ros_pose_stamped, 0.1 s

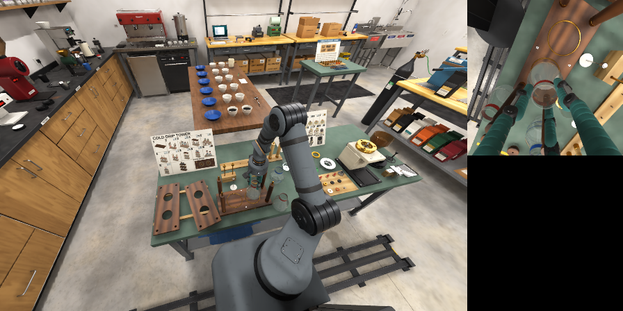R 477 -86 176, 0 -1 -100, 32 95 -1, 47. Base. Camera 18 150 952, 66 -16 -73, -23 -97 0
pose: {position: {x: 0.4767, y: -0.0859, z: 0.1764}, orientation: {x: -0.164, y: -0.986, z: 0.003, w: 0.001}}
gripper: {position: 0.0467}
base: {forward: 0.0000, left: 0.0000, turn_left: 0.000}

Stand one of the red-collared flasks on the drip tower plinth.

pose: {position: {x: 0.4765, y: -0.0868, z: 0.1634}, orientation: {x: -0.164, y: -0.987, z: 0.002, w: -0.001}}
gripper: {position: 0.0406}
